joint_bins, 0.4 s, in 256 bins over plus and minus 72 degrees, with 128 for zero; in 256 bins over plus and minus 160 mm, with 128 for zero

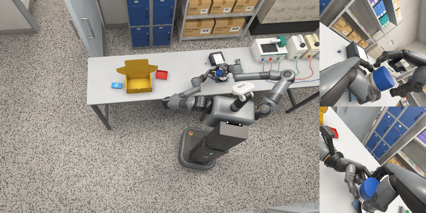R joints 102 54 -106 126 52 -43 78, 501 39 1067, -1 0 -100, 81 59 -1, 66, tips 17 6 123, 27 88 125, 6 88 125, -13 40 66. L joints 5 54 -45 115 10 7 126, 500 49 1026, 2 -100 -3, -99 -3 16, 30, tips 15 -15 123, 27 -79 125, 6 -45 63, -14 -43 56. Torso joints 738. Base. Camera -555 450 2639, 38 3 -93, 17 -98 3

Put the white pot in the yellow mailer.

140 127 119 119 183 161 45 176 128 128 128 128 128 128 128 128 128 128 128 128 128 128 128 128 128 128 128 41 129 128 128 128 128 128 128 128 128 128 128 128 129 128 128 128
